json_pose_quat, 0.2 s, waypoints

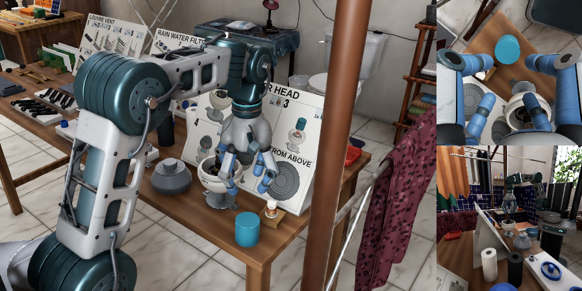R 325 -320 945, 0 0 -100, 49 87 0, 66, tips 0 -42 158, 42 0 157, 0 43 158, -43 0 158. Base. Camera -383 -409 1446, 84 18 -51, 20 -98 -2
{"arm": {"position": [0.325, -0.320, 0.945], "rotation": [0.003, 0.254, 0.967, -0.002], "gripper": 0.066, "thumb": [0.000, -0.042, 0.158], "index": [0.042, 0.000, 0.157], "middle": [0.000, 0.043, 0.158], "ring": [-0.043, 0.000, 0.158]}, "base": [0.000, 0.000, 0.000]}

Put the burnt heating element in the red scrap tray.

{"arm": {"position": [0.366, -0.292, 0.965], "rotation": [0.000, 0.253, 0.967, -0.001], "gripper": 0.065, "middle": [0.000, 0.042, 0.157], "ring": [-0.044, 0.000, 0.158]}}
